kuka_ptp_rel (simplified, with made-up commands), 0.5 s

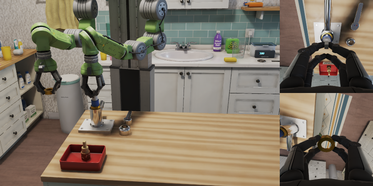R joints -4 2 86 22 124 142 -165, 553 -164 200, 0 0 -100, 41 -91 0, 27, tips 19 -21 146, 18 21 146, -18 23 145, -18 -24 146. L joints -21 -3 73 47 113 158 55, 501 28 182, 0 -3 -100, -20 98 -2, 3, tips 19 10 146, 18 -10 146, -18 -6 145, -18 4 145. Torso joints 791. Base. Camera 1562 591 633, -89 -29 -36, -30 95 -2

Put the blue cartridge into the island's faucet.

R: PTP_REL {A1 0.01, A2 0.18, A3 -0.02, A4 -0.15, A5 -0.06, A6 0.08, A7 -0.07}
R: GRIP(11.8)
R: SET_index({index_x 0.0, index_y -0.5, index_z 0.9})
L: PTP_REL {A1 0.04, A2 -1.06, A3 -3.74, A4 1.41, A5 7.67, A6 -8.97, A7 7.57}
L: GRIP(0.0)
SET_torso({t1 -0.8})
